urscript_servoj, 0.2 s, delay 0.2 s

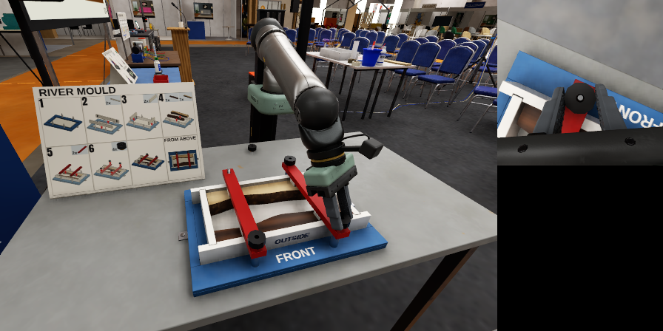R joints 34 75 46 48 -31 48 -37, 804 -163 100, 40 21 -89, 48 -88 0, 33. Torso joints 583. Base. Camera 1081 -446 437, -81 24 -53, 27 96 3
servoj([0.5883, 1.3037, 0.8014, 0.8317, -0.5342, 0.8464, -0.6422])
rq_move(179)
set_torso([0.583])
set_base([0.000, 0.000, 0.0000])

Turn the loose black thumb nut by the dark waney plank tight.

servoj([0.3353, 1.1139, 0.3020, 1.0302, -0.5416, 0.6043, 0.4426])
rq_move(202)
set_base([0.000, 0.000, 0.0002])
